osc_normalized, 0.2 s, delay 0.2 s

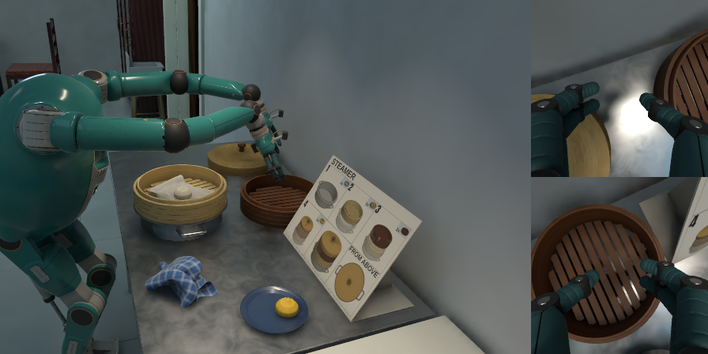R 728 -37 159, 47 -6 -88, -11 -99 0, 48, tips 0 -33 146, 12 33 147, -12 32 147. L 753 249 145, 46 -4 -88, -10 -99 -1, 48, tips 0 33 145, 12 -32 147, -12 -32 146. Base. Camera 512 -1370 764, 11 90 -42, 99 -10 6

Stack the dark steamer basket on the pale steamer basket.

[0.000, 0.000, 0.000, 0.000, 0.000, 0.000, 0.23, 0.000, 0.000, 0.000, 0.000, 0.000, 0.000, 0.000, 0.000, 0.000, 0.000, 0.000, 0.000, 0.000, 0.000, 0.000, 0.23, 0.000, 0.000, 0.000, 0.000, 0.000, 0.000, 0.000, 0.000, 0.000, -0.012, 0.038, -0.086]
